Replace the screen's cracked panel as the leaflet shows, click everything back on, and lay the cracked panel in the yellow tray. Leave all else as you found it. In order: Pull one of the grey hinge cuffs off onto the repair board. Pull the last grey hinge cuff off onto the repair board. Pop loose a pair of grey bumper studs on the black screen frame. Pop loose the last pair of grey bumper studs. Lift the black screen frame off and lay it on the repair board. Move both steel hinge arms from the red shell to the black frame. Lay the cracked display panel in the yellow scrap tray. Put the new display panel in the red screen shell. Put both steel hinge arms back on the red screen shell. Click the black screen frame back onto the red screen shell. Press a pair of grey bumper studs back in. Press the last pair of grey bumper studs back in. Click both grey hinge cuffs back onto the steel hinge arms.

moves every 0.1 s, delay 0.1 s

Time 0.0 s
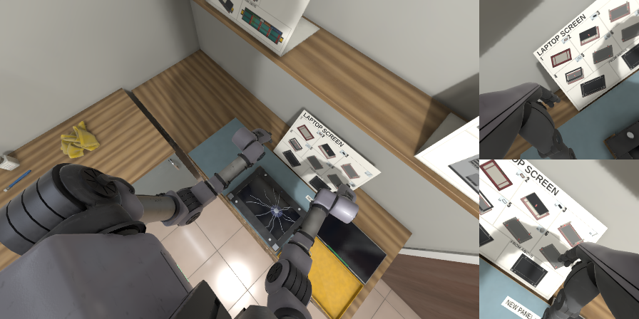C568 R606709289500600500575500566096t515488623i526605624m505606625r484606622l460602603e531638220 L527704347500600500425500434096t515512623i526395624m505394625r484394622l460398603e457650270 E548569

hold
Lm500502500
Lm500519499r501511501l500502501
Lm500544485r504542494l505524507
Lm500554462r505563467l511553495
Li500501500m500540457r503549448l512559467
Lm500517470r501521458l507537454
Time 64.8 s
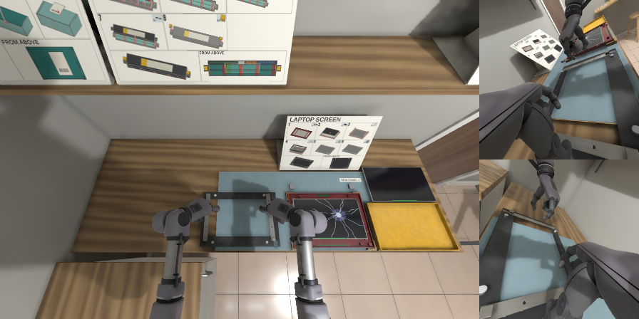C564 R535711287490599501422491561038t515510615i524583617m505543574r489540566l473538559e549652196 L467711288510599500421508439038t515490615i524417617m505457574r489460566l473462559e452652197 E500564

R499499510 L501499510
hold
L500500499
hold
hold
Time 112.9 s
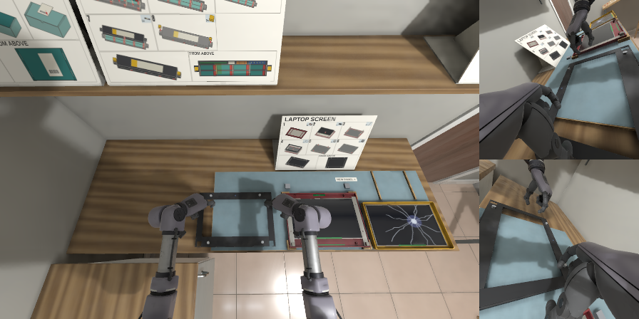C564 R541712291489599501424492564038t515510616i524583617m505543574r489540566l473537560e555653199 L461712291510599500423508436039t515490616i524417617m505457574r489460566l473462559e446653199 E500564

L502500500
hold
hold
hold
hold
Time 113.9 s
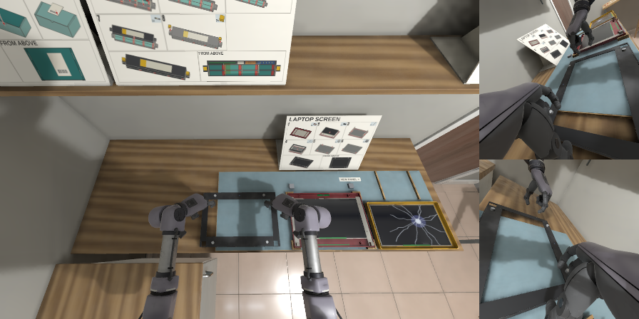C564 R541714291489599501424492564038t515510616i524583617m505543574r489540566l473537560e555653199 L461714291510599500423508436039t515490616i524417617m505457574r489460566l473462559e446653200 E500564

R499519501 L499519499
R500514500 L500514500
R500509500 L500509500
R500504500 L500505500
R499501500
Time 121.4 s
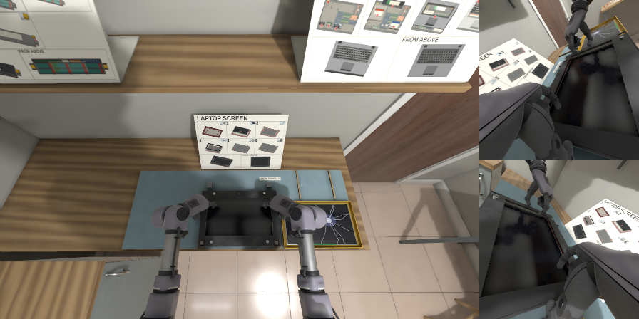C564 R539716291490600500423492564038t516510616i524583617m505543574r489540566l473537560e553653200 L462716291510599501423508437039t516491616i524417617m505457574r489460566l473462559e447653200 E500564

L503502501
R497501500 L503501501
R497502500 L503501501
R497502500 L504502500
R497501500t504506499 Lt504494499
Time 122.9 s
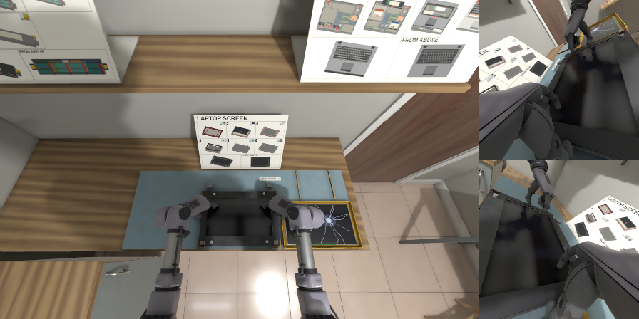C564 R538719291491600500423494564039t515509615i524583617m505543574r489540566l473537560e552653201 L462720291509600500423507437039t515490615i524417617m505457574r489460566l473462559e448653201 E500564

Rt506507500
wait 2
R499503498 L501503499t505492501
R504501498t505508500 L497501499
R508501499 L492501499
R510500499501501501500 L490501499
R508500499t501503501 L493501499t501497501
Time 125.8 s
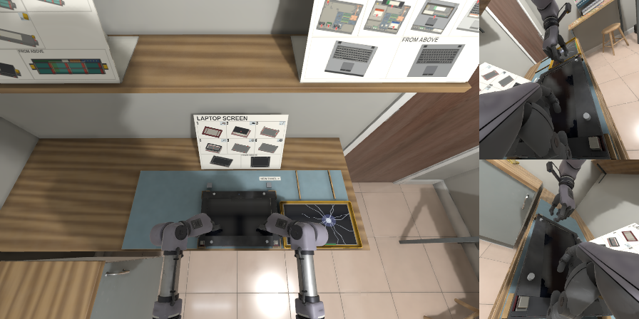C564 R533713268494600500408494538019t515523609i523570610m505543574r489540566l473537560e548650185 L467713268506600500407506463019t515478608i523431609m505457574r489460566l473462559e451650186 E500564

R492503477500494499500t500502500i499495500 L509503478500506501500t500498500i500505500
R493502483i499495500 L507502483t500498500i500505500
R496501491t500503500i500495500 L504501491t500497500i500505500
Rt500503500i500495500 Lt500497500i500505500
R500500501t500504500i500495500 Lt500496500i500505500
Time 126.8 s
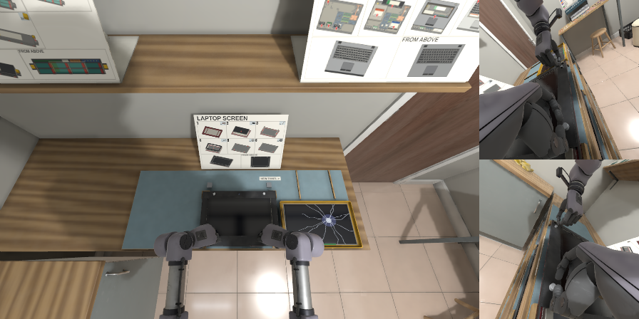C564 R530715259495600500405495532002t516532609i521554609m505543574r489540566l473537560e543647179 L471715259505600500405505469001t516468608i521447610m505457574r489460566l473462559e457648179 E500564

R500510500t500504500 L500510500t500496500
R500508500t500504500 L500508500t500495500
R500507500t500505500 L500507500t500495500
R500508500 L500508500
hold
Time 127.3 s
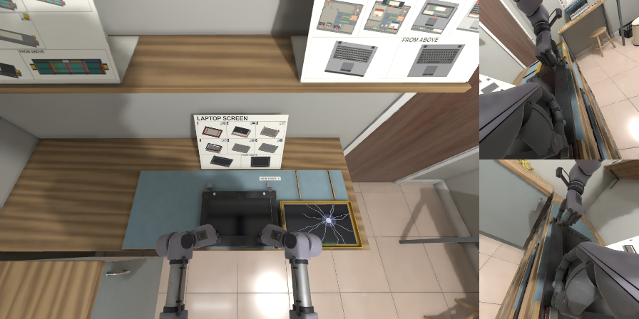C564 R530719259495600500405495532000t516538607i521550609m505543574r489540566l473537560e544648180 L470719259505600500405505469000t516463608i521450609m505457574r489460566l473462559e456648180 E500564

R500507500 L501507500
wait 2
R500497500 L502497500
R500488503 L502488504t499501501i500500501
R500483519t500504501 L502483519t500497498i500504498m500500499r500500499l500500499
R500484536t500501499i500498498 L500484536t501493496i499508495m500500497r500500497l500500497
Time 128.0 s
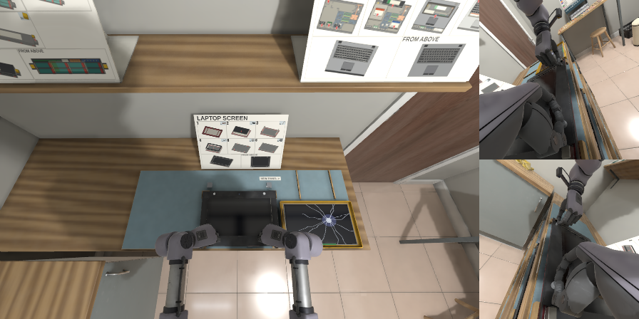C564 R530716260495600500405495532000t515539609i521551610m505543574r489540566l473537560e543648180 L471716260505600500405505469000t516462609i521449610m505457574r489460566l473462559e457648180 E500564

R500490551t501505497i500494496m500500498r500500498l500500498 L499490550t501492496i499508495
R500496556t501508495i499492494m500500497r500500497l500500497 L500496556t501492497m500500497r500500497l500500498
R500500556i499492495m500500497r500500497 L500499556m500500497r500500497l500500498
R500500556m500500497r500500497l500500498 L500499557m500500497r500500497l500500498
R500500557t502505498i500495497m500500497r500500497l500500498 L500500557t502495498i500504497m500500497r500500497l500500498
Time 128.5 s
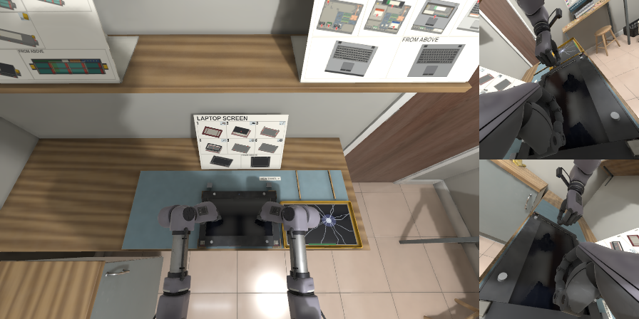C564 R530713284495600500405495532000t515541608i521549609m505543572r489540563l473537557e545652202 L471712284505600499405505470000t515460607i521452608m505457570r489460562l473462556e455652202 E500564

R500500556t501501499i500499499m500500497r500500497l500500498 L500501556t501499500i500500499m500500497r500499497l500499498
R501503547t501500499m500500497r500500497l500500498 L500504547t501500500m500500497
R501507535i500499499r500501498l500501499 L500507535m500499499r500498500
R500512519r500501500 L500511519m500500501r500499501l500500501
R499513508r500501501 L500513508m500500502r500500502
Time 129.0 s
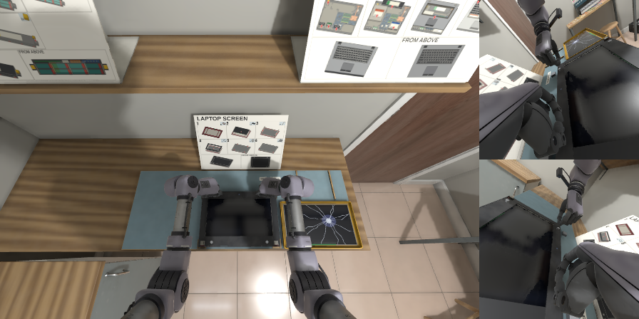C564 R530714310495600499405495532000t515540607i521550609m505544567r489540559l473538554e548650228 L471714310505600499405505470000t515461608i521451608m505456565r488459558l473461553e452650228 E500564

R500512501m500500501 L500512501i500501500
R500509500 L500510500m500500501l500500501
R500507501l500500501 L500507500
R500508500t501504499i500496498 L500508499t501496499i500504498
Rt501508498i499493497m500501499r500500499l500501499 Lt501493498i500506497m500500499r500499499l500500499
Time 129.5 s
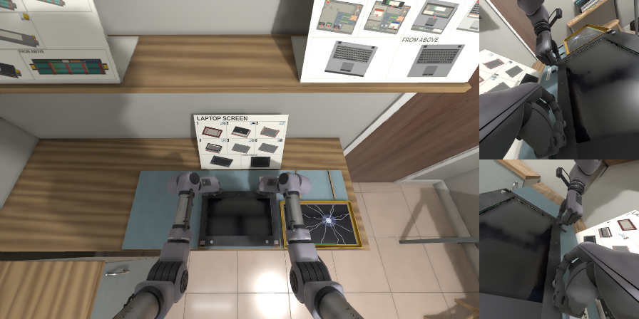C564 R530719312495600500405495532000t515539606i521549608m505543568r488541560l473538554e549649232 L471719312505600500405505469000t516461607i521451608m505456567r488459560l473461554e452649232 E500564

Rm500500497r500501498l500501498 Lt501492498i500507497m500500497r500499498l500499498
Rm500500497r500501497 Lr500499497
Rt501509498m500500497l500501498 Lm500499497l500499498
hold
hold
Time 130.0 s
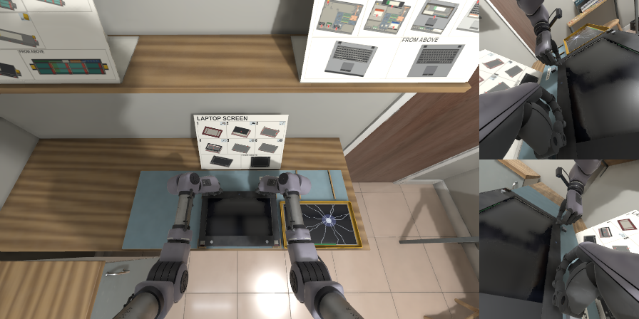C564 R530719312495600500405495532000t515539606i521549608m505544564r488542557l472540552e549649232 L471719312505600500405505469000t516461606i521451608m505456564r488458557l472460552e452649232 E500564

R500500499t501506499i500495498m500501500 L500500499t501494499i500504498
R501493499500499500500t500497501i500505500m500500504r500499503l500499503 L499493499t500503501i501494500m500501504r500501503l500501503
R502489503500498500500t500486501i501517501m500501507r500499505l500499504 L498488503500502500500t500513501i502483501m500499507r500501505l500501504
R505488509500496501500t500482502i502520501m500500506r500499505l501497506 L495487509501504499500t500517502i502480501m500501509r500500507l501503506
R511494521501493501500t500486502m500500506r500499506l500498505 L489494521501507499500m500501507r500501506l500502505
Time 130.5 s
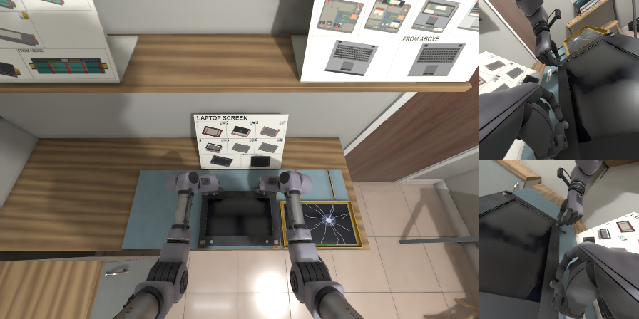C564 R531716313495600500405495530006t515532608i522560609m505545569r488541561l473539555e549649232 L470715313505600500404505471006t516468608i522440609m505455569r488459561l473461555e452649232 E500564

R517500529501492501500t500494500m500499504r500499505 L483500529500508499500t500506500m500501504
R516501528500494501500m500499503 L485501528500506499500r500501502
R512501520500496501500 L488501520501504499500
R506502507 L495502507
L498501502
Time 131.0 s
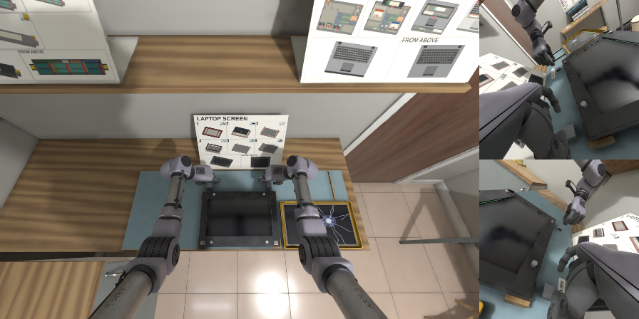C564 R537715324493600500402493519020t515522608i523570610m505543574r489540566l473537559e555642248 L464715325507600500402507481019t516477608i523430609m505457574r489460566l473463559e446642248 E500564

hold
R500500501
R500500501 L500500500
hold
hold
hold
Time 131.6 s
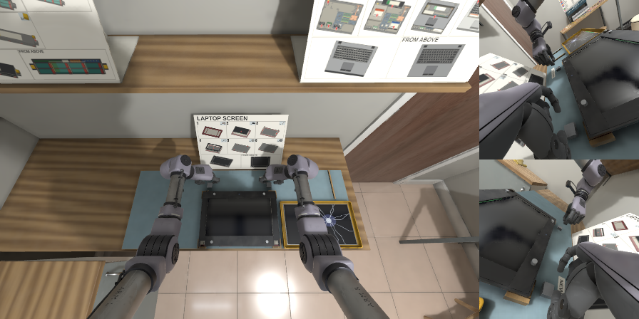C564 R538716325493600500402493520020t515522608i523570610m505543574r489540566l473537559e556641249 L464715325507600500402507481019t516477608i523430609m505457574r489460566l473463559e445642249 E500564

R500508500500499500500 L499509500499501500500
R500516500 L499517501499502500500
R499519500500499500500 L499519502500503500500
R499518500500498500500 L499518501500503500500
R500515500 L498514500
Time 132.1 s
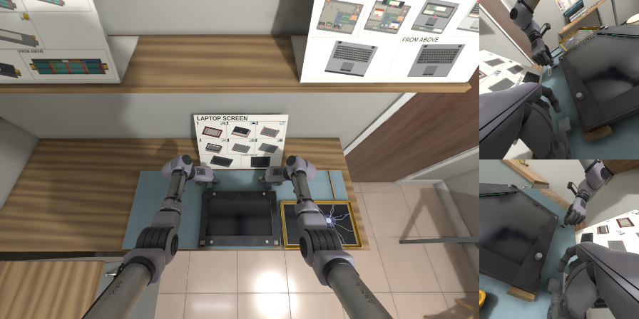C564 R537722325493600500402493518020t515522608i523570610m505543574r489540566l473537559e556639252 L463722325507600499401507485019t516477608i523430609m505457574r489460566l473463559e445638254 E500564

R500509501 L499508500500501501500
R500504500 L500504500
hold
hold
hold
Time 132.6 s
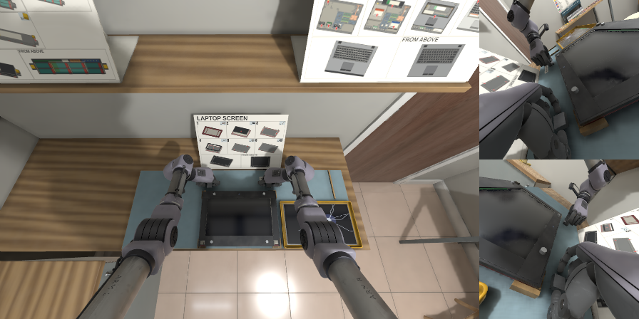C564 R537725325493600500402493517020t515522608i523570610m505543574r489540566l473537559e556636257 L463725325506600499401506486019t516477608i523430609m505457574r489460566l473463559e445635259 E500564

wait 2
Rt500502500i500498500 Lt500498500i500501500
Rt500505500i499495500 Lt500495500i500505500
hold
Ri499495500 Li500505500
Ri499495500 Li500505500
Rt500501500i500495500 Lt500499500i500505500
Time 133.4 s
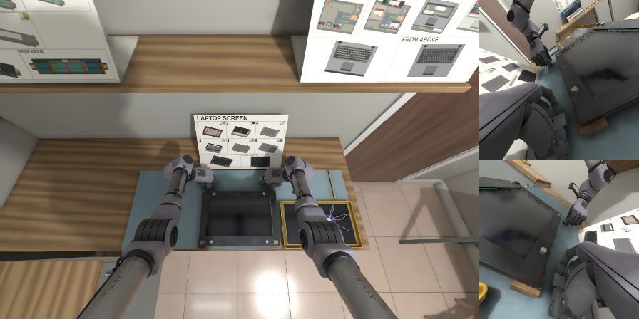C564 R537725325493600500402493517012t515527608i523565610m505543574r489540566l473537559e556636257 L463725325506600499401506486012t516473608i523435609m505457574r489460566l473463559e445635259 E500564

Rt501502499i500496498 Lt500499499i500503499
Rt502513494i499488492m500500497r500500497l500501498 Lt501487495i499512493m500500497r500500498l500499498
Rt503523489i498480486l500500497 Lt503477489i499520487r500500497l500500497
Rt503525487i498478485m500500497r500500497 Lt504475487i498521485m500500497r500500497
Rt504527486i498476484m500500497r500500497l500500498 Lt504473486i498524484m500500497r500500497l500500498
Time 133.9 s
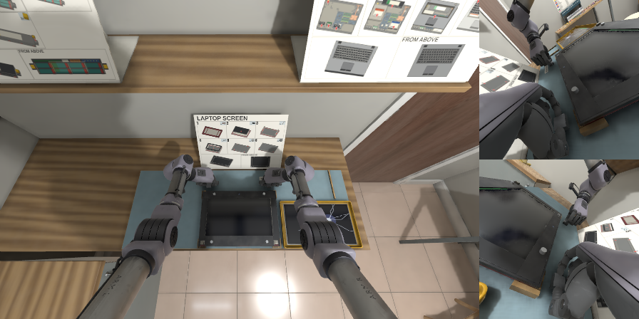C564 R537725325493600500402493517010t516528608i522561609m505543572r489540564l473538557e556636257 L463725325506600499401506486009t515472608i522438609m505457572r489460564l473462557e445635259 E500564

R500498500m500500497r500500497l500500498 L500498500m500500497r500500497l500500498
R500495500m500500497r500500497l500500498 L500495500m500500497r500500497l500500498
R500489500m500500497r500500497l500501498 L500489500t505473485m500500497r500500497l500499498
R500483499 L500482499
R500473496t504527485m500500497r500501498l500501498 L500474496m500500497r500499497l500499498
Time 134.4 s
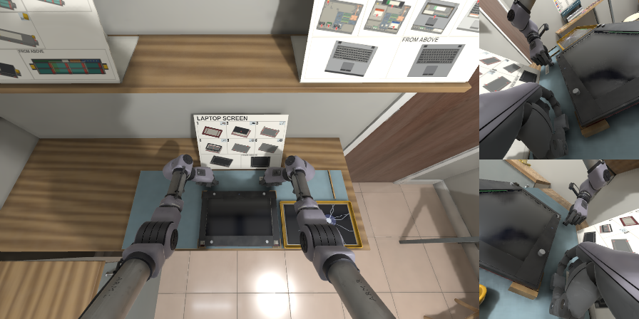C564 R537723325493600500402493517009t515528609i522561610m505544567r489540559l473538554e556638255 L463723325506600499401506486009t514471609i522438610m505456567r489460560l473462554e445637257 E500564

R500468489 L500468489500499499500
R501477473500501500500 L499477473
R502490458i498475482m500501498r500501498l500501499 L498490457499499500500t506473484i498524482m500499498r500499499l500499499
R502499447 L498499448499499500500
R503500447 L499500447
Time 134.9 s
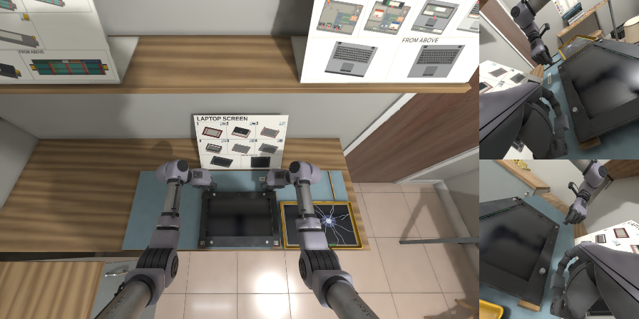C564 R538711315493600501402493518009t514529609i522562610m505544564r488541557l473539552e555647236 L463711315507600500401507485009t514471609i522438610m505456564r488458556l473461552e445647238 E500564

R502501448 L498500448500499500500
R502501449 L498501449
R502501448499501500500 L498502448499499500500
R502501448 L498501448499499500500
R502501451 L499501450
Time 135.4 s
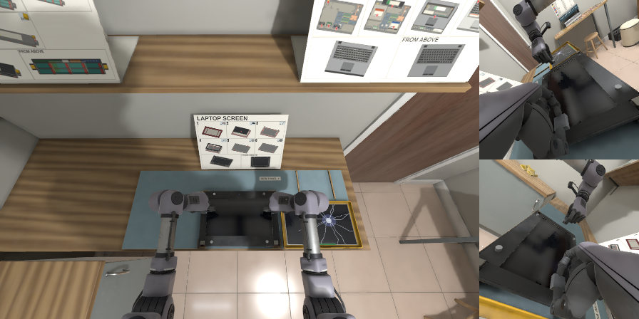C564 R539711288493600500402493519010t514529609i522562610m505545563r488542556l472540551e556653208 L462711288506600500402506483009t515471609i522438610m505455563r488458556l472460551e444653209 E500564

R502501453 L499501453499499500500
R502505461 L499505461
R501509471 L498509471
R501512484 L499511484
R501512494 L500511494
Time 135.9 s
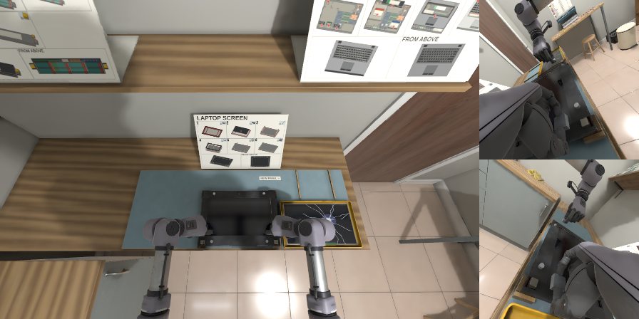C564 R540713266493600500402493519010t514529609i522562610m505545563r488542556l472540551e557651187 L461713266506600499402506481009t515471609i522438610m505455563r488458556l472460551e443651188 E500564

R501508498 L501508499
hold
R499500500
hold
Rt506527484r500501500l500501499
